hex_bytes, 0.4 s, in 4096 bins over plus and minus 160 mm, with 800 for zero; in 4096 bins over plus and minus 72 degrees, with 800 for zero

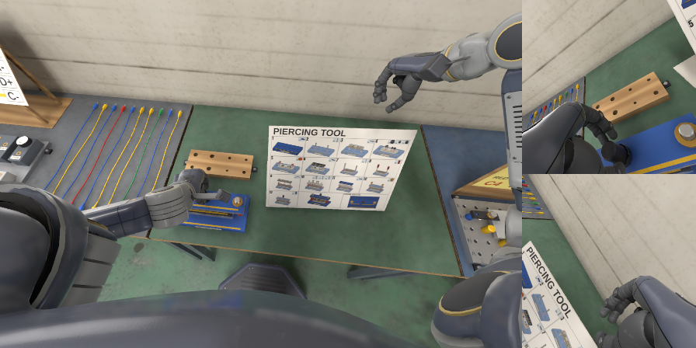R 284 370 381, 0 100 0, -37 0 93, 17, tips 15 31 125, 23 63 125, 6 63 125, -10 40 66, -21 39 60. L -171 608 259, 1 100 0, 9 0 -100, 30, tips 16 -24 124, 24 -69 125, 6 -69 125, -10 -40 61, -22 -40 55. Base. Head 8 62. Camera 765, 0 88 47, 100 0 0

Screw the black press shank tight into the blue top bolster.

7F67FF803800800800D248008008008008008008008008008008008008008008008017FD7FA8068034DBA8B8008008008008008008008008008018088287FD80181A800800800800800
